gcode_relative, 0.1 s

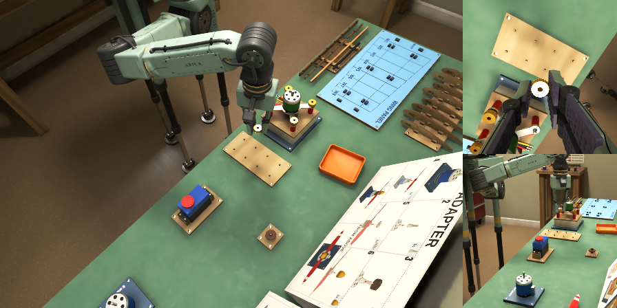R 699 -76 993, 0 0 -100, -77 -63 0, 20. Camera 1095 -364 1648, -47 24 -85, 56 83 -8

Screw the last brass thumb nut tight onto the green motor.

G91 G1 X-7.4 Y10.3 Z-1.2 A-0.1 B-0.1 C9.4 S14.6
